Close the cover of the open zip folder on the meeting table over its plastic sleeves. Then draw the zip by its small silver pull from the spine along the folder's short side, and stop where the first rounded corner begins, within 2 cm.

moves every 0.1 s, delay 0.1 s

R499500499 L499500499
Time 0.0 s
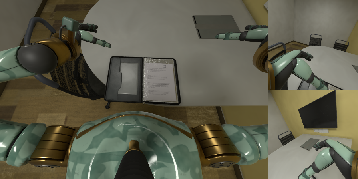C569 R568551309470552580595507531081t513490603i518589604m503590605e601555247 L473564322570556545556496417081t513510603i518411604m503411605e408539255

Rm500499500
Ri498500500m500484499
Ri496500500m500463488
Ri496500500m501452468
Ri497500500m502463463
Rm502483472
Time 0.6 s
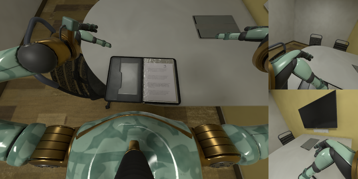C569 R568551309470552580595507532065t513490603i514589604m504546586e601555247 L473564322570556545556496417081t513510603i518411604m503411605e408539255

hold
Rm500498494
Rm500500495
R499500499
R496502501499498500500m500500498
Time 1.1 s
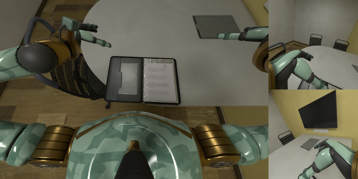C569 R568551309470552580595507532061t513489603i513589604m505537563e601555247 L473564322570556545556496417081t513510603i518411604m503411605e408539255

R490506504497494499500
R483510508495491499500
R476515511493487499500
R469521513491484500500
R463526513490481501500
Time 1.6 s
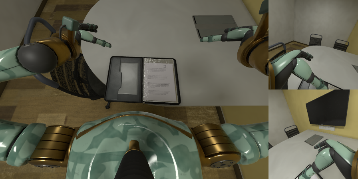C569 R559557313458560568588510546061t513489603i513589604m505536562e600554250 L473564322570556545556496417081t513510603i518411604m503411605e408539255

R458531511488478502500e494498519
R452536507486475504500e493501523
R447539503485473508500e492503524
R443542497485472511500e491506526
R441543490484472515500
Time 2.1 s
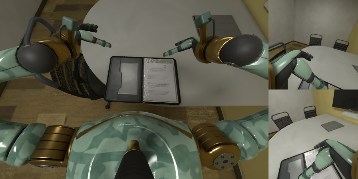C569 R532576317430567526558532575061t513489603i513589604m505536562e597553260 L473564322570556545556496417081t513510603i518411604m503411605e408539255

R440541483483473519500 L500500498
R440537477482475522500
R441533473482479526500
R445528471482484529500
R450522471482489531500
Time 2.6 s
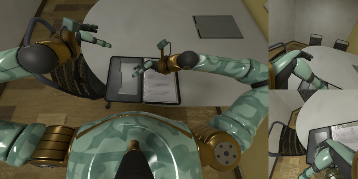C569 R498596304410531471501569572061t513489603i513589604m505536562e590561276 L473565322570556545556496417081t513510603i518411604m503411605e408539255

R455517473482495532500
R461514476482501532500e479545513
R467513480482506531500e477546508
R473513484482512528500e477548501
R479515487482516524500e477549494
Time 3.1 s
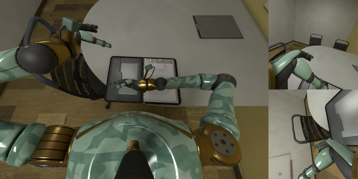C569 R477602292411465470454575548061t513489603i513589604m505536562e579583285 L473564322570556545556496417081t513510603i518411604m503411605e408539254

R485519490482520519500e477547488
R491522490482522515500
R496524490483522510500
R499526488484522506500
R502527487484522502500e480529476
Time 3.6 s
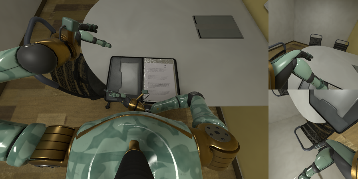C569 R471613289425438521450575543061t513489603i513589604m505536562e567608277 L473564322570556545556496417081t513510603i518411604m503411605e408539254

R504526485485520499500e481523476
R505524483486518498500e483520475
R506522482487516496500e484516476
R506519482489514495500e486512479
R506515483491511495500
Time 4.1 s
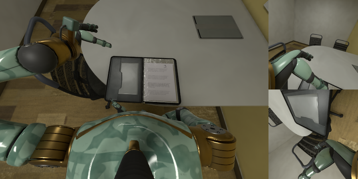C569 R473628281439453563469588535061t513489603i513589604m505536562e555623261 L473564322570556545556496417081t513510603i518411604m503411605e409539255

R505512486493508496500
R504508490495506497500
R503505493496504498500
R502502496
hold
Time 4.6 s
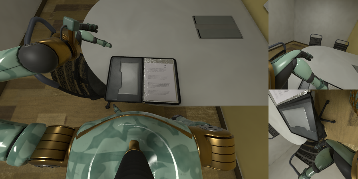C569 R475633276443463573477593529061t513489603i513589604m505536562e553625255 L473565322570556545556496417081t513510603i518411604m503411605e409539255

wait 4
R502500498
hold
R501500499
hold
hold
R501502499 L501502499
R501508499e498508503 L501508499e499509500
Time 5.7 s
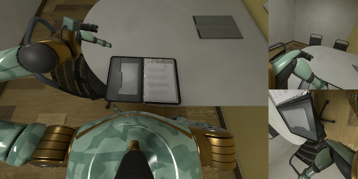C569 R475633276443462573477593529061t513489603i513589604m505536562e553625255 L473565322570556545556496417081t513510603i518411604m503411605e409539255

R501516499e498517503 L501515499e500518500
R501522499e499521501 L501521499e500523501
R501526499e499521499 L501526499e499523502
R501524499e499520499 L502525498e499522501
R501521499e499520500 L502521498e500521501
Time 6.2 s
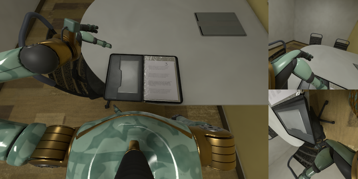C569 R475634276443462573477593530061t513489603i513589604m505536562e553625255 L473566322570556545556496417081t513510603i518411604m503411605e409539256

R501519499e499520500 L501519499e500520500
R501519499e499520500 L501519499e500520500
R501518499e499520501 L501518499e500520500
R500514499e499520501 L501514499e500519499
Re499512501
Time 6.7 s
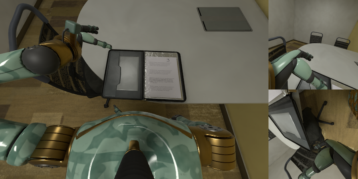C569 R475634276443462573477593529061t513489603i513589604m505536562e553625255 L473566322570556545556496417081t513510603i518411604m503411605e409539256

R501501499
hold
hold
hold
R501501500t500504501i500496501
R501502500t500512501i500489501
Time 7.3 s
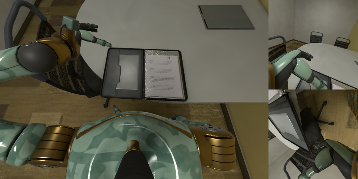C569 R475633276443462573477593529061t513489603i513589604m505536562e552625255 L473564322570556545556496417081t513510603i518411604m503411605e409539255

R501504500t500511501i500487501
R501505500500500499500t500513500i500487500
R501506500t500511500i500488500
R501506501t500512500i500487500
R501506501t500504500i500496500
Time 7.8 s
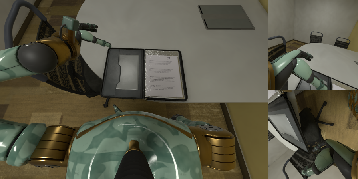C569 R475635277443463573477593529034t513507605i513570605m505536562e553625256 L473564322570556545556496417081t513510603i518411604m503411605e409539255

R501507501t500510499i500491499m500500499
R501506500t500501500i500497500m500501500
R500506500t500503500m500500501
R500506501m500500501
R501506501t501514498i501487498m500500499
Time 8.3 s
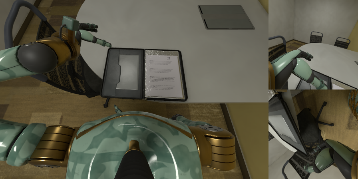C569 R475639277443463573477593529023t513514604i513562605m505537562e552625256 L473564322570556545556496417081t513510603i518411604m503411605e409539255

R501506501t500503500i500499500m500500499
R501506501t500509499i500492499
R501506501t499496501i499506501m500500501
R501505501
R501504500
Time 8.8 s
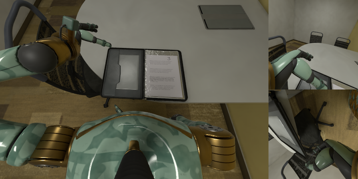C569 R475642278443463573477593529012t513521604i513556605m505537562e552625256 L473564322570556545556496417081t513510603i518411604m503411605e409539255

R501502500
hold
hold
R501501499
hold
R501500500
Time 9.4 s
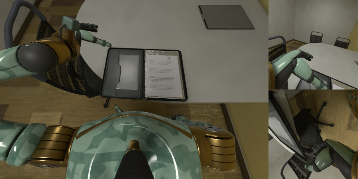C569 R476643279443463573477593529019t512517605i513561605m505537563e552625256 L473564322570556545556496417081t513510603i518411604m503411605e409539255

R503501505
R505502511
R507503518
R509504522
R507503521
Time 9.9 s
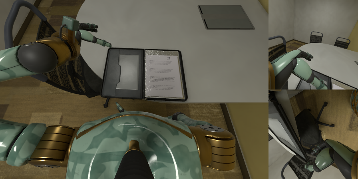C569 R477644284443463573477593529019t512517605i513561605m505537563e554624259 L473564322570556545556496417081t513510603i518411604m503411605e409539255

R504501519t500506500i500495500
R502500516t500507500
R501500512i500494500
R501500506t500506500i500494500
Rt500505500i500494500
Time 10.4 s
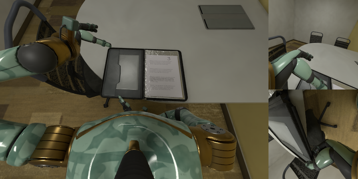C569 R479644294443463573477593529011t512523605i513557606m505537563e556621264 L473564322570556545556496417081t513510603i518411604m503411605e409539255

Rt500505500i500494500
Rt500505500i500494500
Rt500500499
Rt501507498i501493498m500500499
R500500500t501513495i502488495m500500497
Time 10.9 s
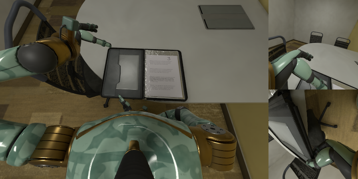C569 R479644294443463573478593529005t512526605i513551606m505537563e557621264 L473564322570556545556496417081t513510603i518411604m503411605e408539255

Rt502518494i503484493
Rm500500497
Rm500500497
Rt501515495
Rm500500497
R501500499501500501500
R501496499501500505500
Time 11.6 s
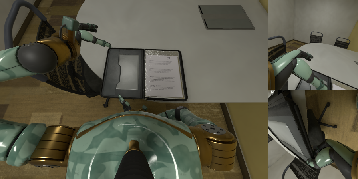C569 R479644294443464574478593529001t513529604i513549605m505537557e557621264 L473564322570556545556496417081t513510603i518411604m503411605e409539255

R501491499502501509500m500500498
R501485499502501513500
R502480499501501517500
R504479499501501519500t501514495m500500498
R505479499502501520500
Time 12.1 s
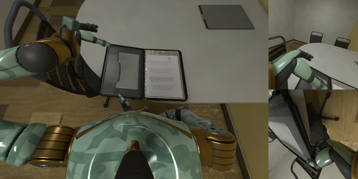C569 R479638294451453574462587530001t513530604i513550605m505537555e558621264 L473564322570556545556496417081t513510603i518411604m503411605e409539255

R507479499502501520500
R508480499502502519500
R509481499502502519500
R511481498501501519500
R512482498501501519500
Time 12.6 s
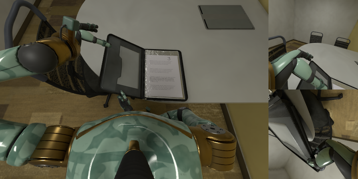C569 R484625294475437574432565532001t513530604i513550605m505537553e560621263 L473564322570556545556496417081t513510603i518411604m503411605e409539255

R513483499501502519500
R515484499501502519500
R516485498501502519500
R517486499501501519500
R518487499501501519500
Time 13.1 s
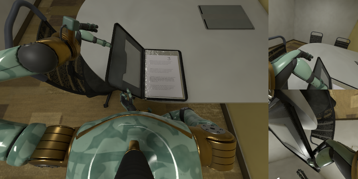C569 R491616294497433574415541534001t513530604i513550605m505537553e562621263 L474564322570556545556496417081t513510603i518411604m503411605e409539255

R519489498501502519500
R519491499500502519500
R520492499500502519500
R521493498500502519500
R522495499500501519500
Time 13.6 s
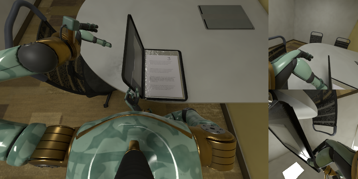C569 R502610294521436573407508535001t513530604i513550605m505537553e564620263 L473564322570556545556496417081t513510603i518411604m503411605e409539256

R522496499500501519500
R521498498500502519500t501513496i503483493m500501499
R521499499499502519500 L501500499
R522501499499501519500
R522503498500501519500e505502491
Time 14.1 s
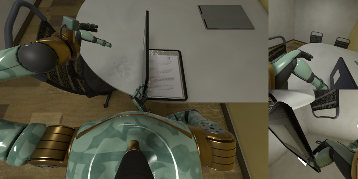C569 R513607293543447573410475535002t513530604i513550605m506538553e567620261 L473564322570556545556496417081t513510603i518411604m503411605e408539256

R522504499499501519500e506504484
R521505499499501519500e506504481
R521507499499501518500e505504480
R520508498499501518500e504503480
R519509497499501519500e503503480
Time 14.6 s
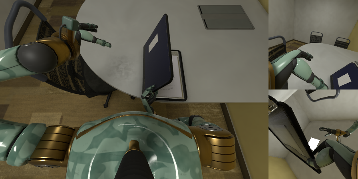C569 R526609293559466574424445535002t513530604i513549605m506538552e570621254 L473564322570556545556496417081t513510603i518411604m503411605e408539256

R519510497499501519500e502502480
R519510495499500519500e502501479
R518511494499500518500e502501479
R517513494500500518500e500501480
R517514494500500519500t497513495e499501480
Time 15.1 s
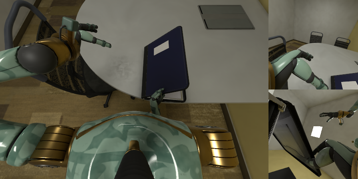C569 R537616290567491574450421535001t515530604i513549605m506538552e572622240 L473564322570556545556496417081t513510603i518411604m503411605e408539255

R515515494499500519500e498500480
R513516494499499519500e497499481
R513517494500499519500e496499481
R512518494500499519500e495499481
R510519494499499519500e494499482
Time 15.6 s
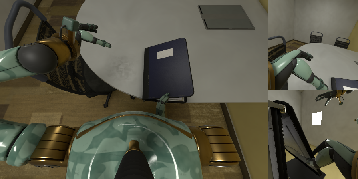C569 R545626288564514575481408534001t515530604i513549605m506538552e571621229 L473565322570556544556496417081t513510603i518411604m503411605e408539255

R508519494499499518500e495499487
R506515495499500515500e497500493
R504511497499500511500e497500494
R502506498e498500495
hold
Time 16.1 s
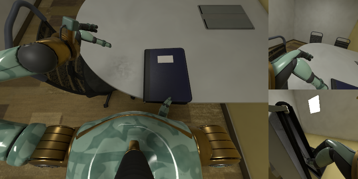C569 R548635286558531576505406534001t515530604i513549605m506538552e569621224 L473564322570556545556496417081t513510603i518411604m503411605e408539255

R500500499499500501500
hold
R500500499500499500500t497510497i502488495 L502501499t500496501i500504501m500504500
Rt499503499i501496499 L507506498502503502500t500488501i500512501m500512500
R501499500t500499500i500501500 L513512498503507504500t500489501i500513501m500512500e500506512
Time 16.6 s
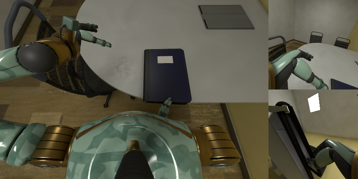C569 R548635286557531576506406534001t515530604i513549605m506538552e569621224 L473565322570556545556496417081t513510604i518412605m503411605e408539256

R501498500t500498500i500502500 L519520498505510505500t500488500i500512500m500512500e503507519
Rt500498500i500503500 L525525497506512506500t500489500i500510500m500512500e508503523
R500499498i500503500 L528527496507514508500t500488500i500511500m500512500e513500525
R500499496t500499499 L529527497507514508500t500487500i500511500m500512500e516502527
R501499494 L529527496507514507500t500489500i500511500m500512500
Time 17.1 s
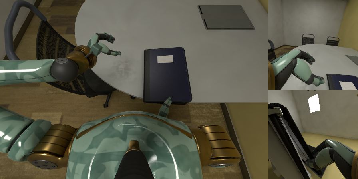C569 R548635286557531576506406534008t515525605i513552605m506538552e569621224 L485576321572560536538510408048t513492605i518431606m504430605e412540266

R500500492t500501499 L528527495507514507500t500490500i500513500m500512500
R500501491 L527527495507514508500t500490500i500506500m500505500
R500503491e497499492 L527527495507514508500t500497500i500506500m500506500
R499503491t500503500e495498490 L528526495507515507500t500496500
R499502490e496498491 L528526496507515507500t500497499i500505499m500502499
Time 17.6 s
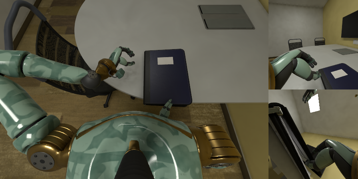C569 R548635282557531576506406534010t515523604i513553605m506538552e569620221 L500591319571566526510526404020t513477605i518445606m504444605e423545281

R499500488 L528527496507514507500t501488496i500508497m500504498
R500499486 L528527496507514508500t500498500i500500499m500501500
R500499487 L528527496507514508500i500497501m500500501
R499499490t499503499 L526526496506513507500m500499501
R499499494 L521521496505511506500i500498501
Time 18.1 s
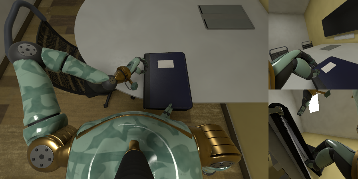C569 R548635276557531576506406534009t515524604i513553605m506538552e568619217 L516607316566573516479538410012t513472604i518449605m504447605e436555292

L514514497504508504500
L507507498
L501502499
L499499499500500500500
hold
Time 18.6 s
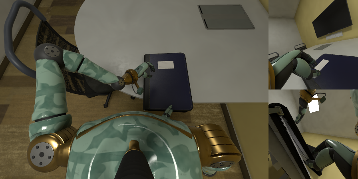C569 R547635274557531576506406534008t515525604i513553605m506538552e568618216 L523614315563577512466541415015t513474605i518447606m504447605e443559295

Rt498499500i500497500m500499510 L499500499
Rt498498500i500496500 L499503500
R499499500i500496500 L499507500
Ri500495500 L500511500
R500500500t499500500i500496500 L500514500
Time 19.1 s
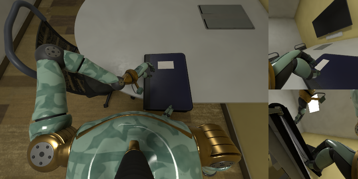C569 R547635275557531576506406534008t514522604i513550605m506537562e568618216 L523616316563577512466541415015t513474605i518447606m504447605e444561296

R500500500i500495500 L500516500
R499500501t499500500i500495500 L500516500
R499500504t499501500 L500515500
R500500508t500508499i501494498m500500499 L500515500
R500499511t501515497i502490495m500500497 L500516500
